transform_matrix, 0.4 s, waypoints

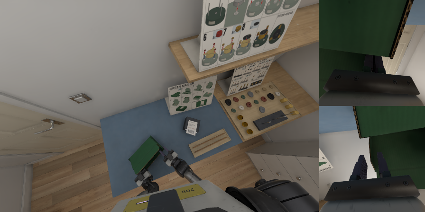R 189 -34 130, 76 56 -33, -60 80 -3, 28. L 110 176 108, 78 54 -31, -57 82 1, 2. Base. Head -12 69. Camera 215 -11 974, 35 -7 -93, -20 -98 0
right matrix: -0.250 -0.596 0.763 0.189 -0.216 0.803 0.556 -0.034 -0.944 -0.026 -0.330 0.130; gripper: 0.028
left matrix: -0.259 -0.570 0.780 0.110 -0.173 0.822 0.543 0.176 -0.950 0.005 -0.312 0.108; gripper: 0.002
base: 0.000 0.000 0.000
head: -0.201 1.200

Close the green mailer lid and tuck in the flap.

right matrix: -0.121 -0.792 0.598 0.169 -0.579 0.546 0.606 -0.060 -0.807 -0.273 -0.524 0.184; gripper: 0.034
left matrix: -0.255 -0.571 0.780 0.110 -0.179 0.821 0.543 0.176 -0.950 -0.001 -0.311 0.108; gripper: 0.000
